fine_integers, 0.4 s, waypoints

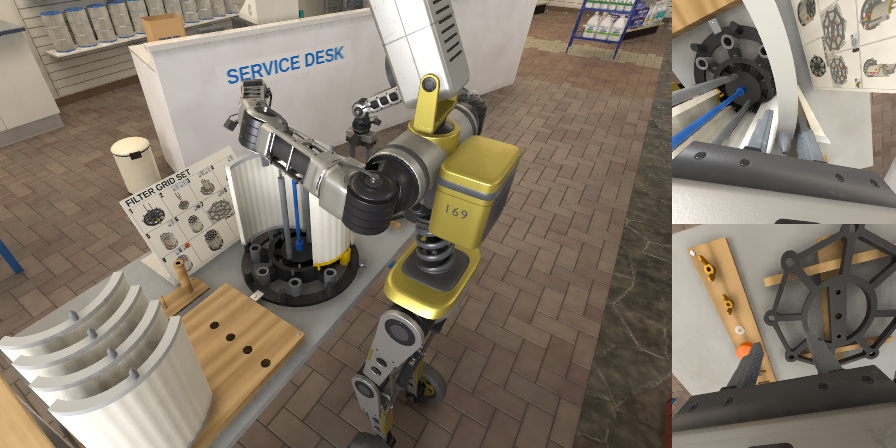R 486 -436 122, 0 0 -100, -100 -1 0, 60. L 561 -5 298, 0 0 -100, 83 -55 0, 31. Base. Camera -227 696 887, 46 -62 -63, -81 -59 0
48597,-43646,12180,22265,-22150,-39,6016,56119,-458,29776,-27649,-14888,-51,3071,0,0,0

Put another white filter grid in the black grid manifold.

48602,-43649,12175,22264,-22151,-39,6016,56069,-353,32120,-27615,-14941,-29,3071,-6,-5,-1
